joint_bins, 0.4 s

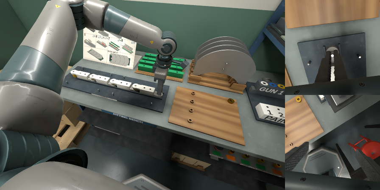R joints 129 54 -90 125 -58 106 -73, 420 -282 312, 7 -10 -99, -54 -84 4, 128. L joints 109 32 -116 109 -79 70 -11, 568 146 48, 0 0 -100, -99 -12 0, 8. Torso joints 548. Base. Head 26 48. Camera 126 34 512, 61 29 -74, 43 -90 0

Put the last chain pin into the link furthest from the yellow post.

128 128 128 128 128 128 128 255 128 128 128 128 128 128 128 48 128 128 128 128 128 128
